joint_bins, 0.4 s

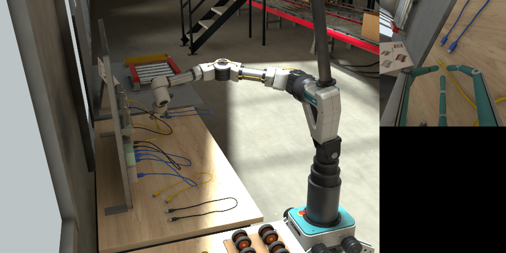R joints 111 38 -114 47 -120 90 98, 748 -581 52, 1 -75 -67, -2 67 -75, 25, tips 0 -19 200, 16 10 199, -16 10 199. Torso joints 212. Base. Camera 1006 1560 986, -18 -88 -43, -97 23 -7

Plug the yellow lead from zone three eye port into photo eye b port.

119 127 130 107 127 113 118 28 128 130 128 127 127 128 130 127 128 128 128 128 128
